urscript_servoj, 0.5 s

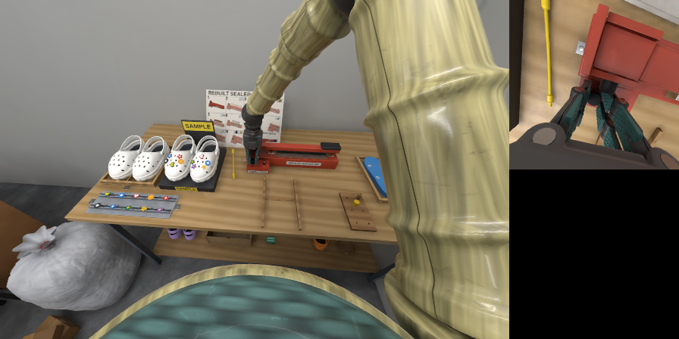R joints 136 -10 22 96 -13 -40 32, 738 58 71, 0 0 -100, 1 -100 0, 21. Torso joints 579. Base. Camera 131 6 610, 70 5 -71, 7 -100 0
servoj([2.3651, -0.1735, 0.3850, 1.6751, -0.2269, -0.7014, 0.5632])
rq_move(208)
set_torso([0.579])
set_base([0.000, 0.000, 0.0000])

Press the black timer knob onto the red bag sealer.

servoj([2.3605, -0.1754, 0.3828, 1.6766, -0.2271, -0.6944, 0.5633])
rq_move(255)
set_base([0.000, 0.000, -0.0002])
